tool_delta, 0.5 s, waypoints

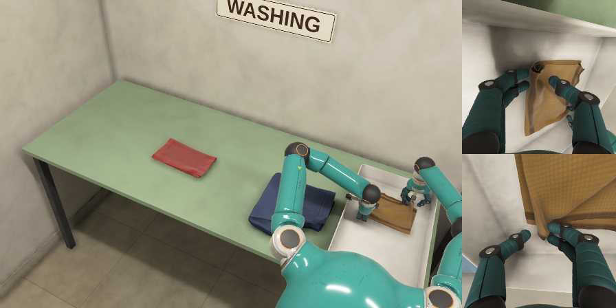R 820 1264 1169, 18 98 10, -85 10 51, 26, tips 0 -22 145, 12 21 146, -12 21 146. L 594 1259 1116, 24 86 45, 39 -51 77, 30, tips 0 24 146, 12 -23 147, -12 -23 147. Base. Camera 1297, 2 66 75, 100 -3 0

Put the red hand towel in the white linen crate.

R498500498500500500501t500500500i500501500m500500500 L500502497500500500501t500500500i500500500m500499499 B500500500
